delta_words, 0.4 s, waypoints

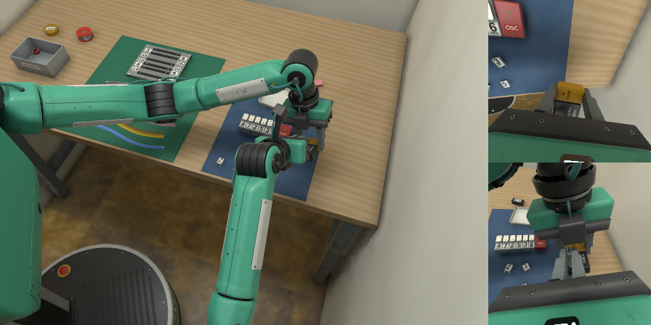R 125 731 524, 49 57 66, 87 -33 -36, 8. L 163 777 545, 22 93 -29, 88 -32 -36, 44. Camera 896, -1 85 53, 100 1 0

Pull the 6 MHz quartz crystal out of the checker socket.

R left 1 up 3 away 2 tipaway 0 close 8 L near 1 tipaway 0 close 10
